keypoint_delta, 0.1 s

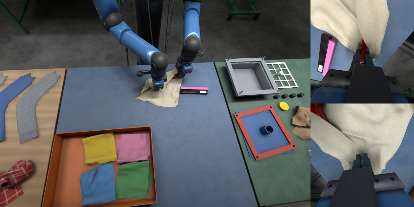R 44 687 382, 0 100 0, 16 0 -99, 10. L 189 681 472, 0 100 0, -29 0 96, 15. Base. Camera 704, 5 92 39, 100 -6 0

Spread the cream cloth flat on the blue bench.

R499500501502501496500500505 L500500500501500496499500504 B500500500
